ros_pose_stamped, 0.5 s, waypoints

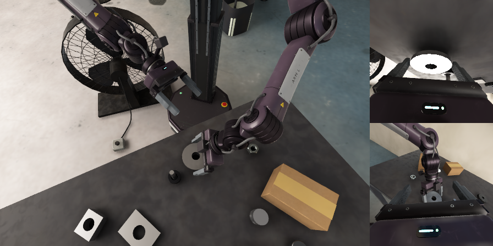R 476 127 1025, 35 85 -39, 91 -22 35, 110. L 565 184 825, 20 -49 -85, 92 38 0, 110. Camera 748 257 1444, -42 -23 -88, -36 93 -7
right_pose: {position: {x: 0.4761, y: 0.1269, z: 1.0253}, orientation: {x: -0.592, y: -0.587, z: -0.510, w: 0.213}}
right_gripper: {position: 0.1100}
left_pose: {position: {x: 0.5654, y: 0.1841, z: 0.8247}, orientation: {x: 0.535, y: 0.799, z: -0.154, w: 0.229}}
left_gripper: {position: 0.1100}

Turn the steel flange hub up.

right_pose: {position: {x: 0.4748, y: 0.1254, z: 1.0251}, orientation: {x: -0.598, y: -0.576, z: -0.513, w: 0.216}}
left_pose: {position: {x: 0.5643, y: 0.1839, z: 0.8340}, orientation: {x: 0.532, y: 0.800, z: -0.156, w: 0.228}}
left_gripper: {position: 0.0860}
